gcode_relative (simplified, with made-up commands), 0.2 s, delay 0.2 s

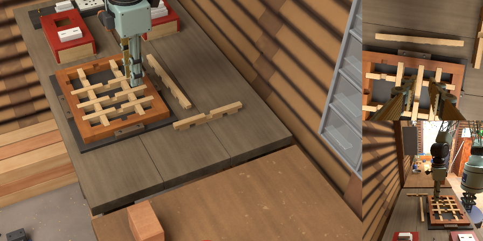R 588 537 100, 0 1 -100, 1 -100 -1, 31. Camera 282 -473 955, 29 65 -70, 91 -41 -1

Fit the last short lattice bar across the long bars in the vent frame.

G91 G1 X31.5 Y-33.3 Z-0.5
